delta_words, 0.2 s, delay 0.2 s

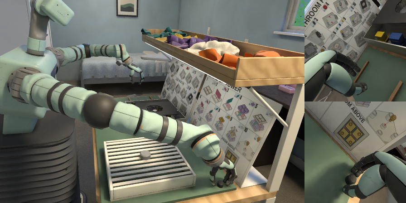R 242 493 555, -1 100 0, 96 1 27, 31, tips 13 18 104, 18 61 105, 3 61 105. L -77 375 1232, 0 100 0, -100 0 -1, 26, tips 12 -20 104, 18 -58 105, 4 -58 105. Base. Camera 521, 2 37 93, 100 -4 0

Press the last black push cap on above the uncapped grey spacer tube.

R left 1 tipaway 0 close 7t500505500i500495500m500494500 L right 0 open 1t500500500i500500500m500500500 B500500500
